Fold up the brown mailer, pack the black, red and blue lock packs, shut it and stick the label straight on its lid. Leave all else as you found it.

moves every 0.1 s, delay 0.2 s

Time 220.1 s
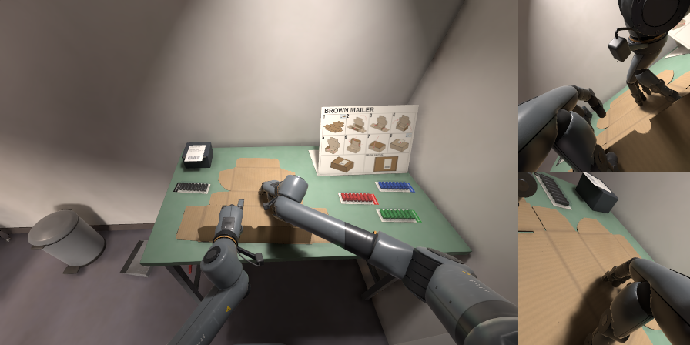C545 R509661373499600504455496589096t517486621i529606623m506611623r482607621e585605287 L482645345499585552502552415035t518489612i527418614m506456575r487460567e436627224 E499545

Rm500490503 L500510516e494501516
L499512514499500500500t499499500e493501517
Rt501498499m500489503 L499513513498500500500t499499501e494501515
L499515513497500500500t499500501e498500513
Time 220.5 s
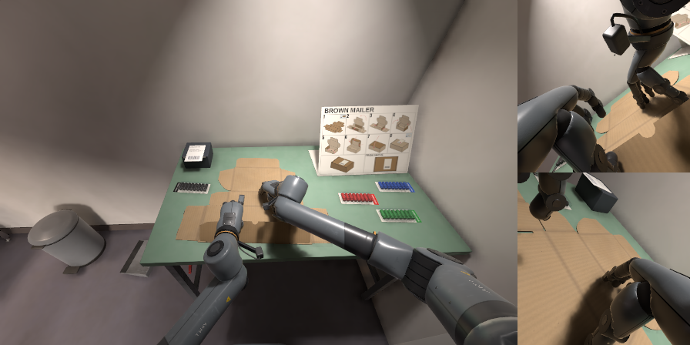C545 R509661373499600504456496590096t517485620i529606623m506610623r482607621e585605287 L482647351499584555502555416034t518488612i527418614m506456575r487460567e434628230 E499545

Rm500487503 L499518514496499501500t500500502e501500512
L498517512497499501500e502501509
Rm500487503
Rm500486502 L498508503501499500500t501502504
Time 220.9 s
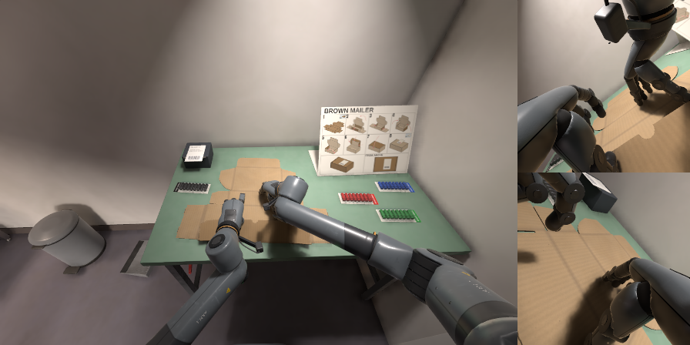C545 R509661374499600505456495590096t517485620i529606623m506610624r482607621e585605288 L482651355499586551502551414034t517487610i527418614m506456575r487460567e433628236 E499545

L498500498504499500500t501503505
Rt500499499m500486502 L499494492e502499483
L499491486t501505503e504499481
Rt499500500 L500491482
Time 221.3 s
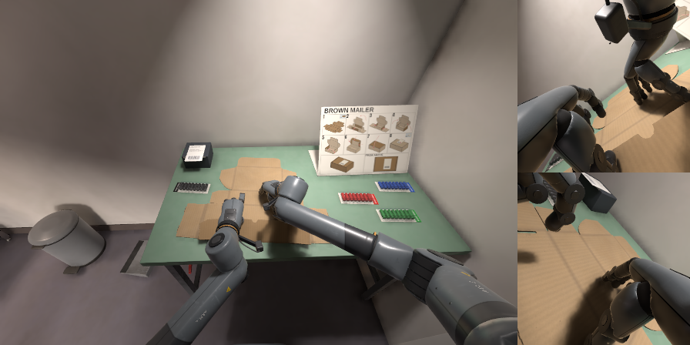C545 R509661374498600505456495590096t517483619i529606623m506608624r482607621e585605287 L482649353500586551502551414033t517486612i527418614m506456575r487460567e432628234 E499545

R502513496m500487503 L499494481499500501500
R502512496496500499500 L499497481498500501500t500501500
R502512496497499499500 L500500480498500500500t500500499
R502512496497499499500 L500503480
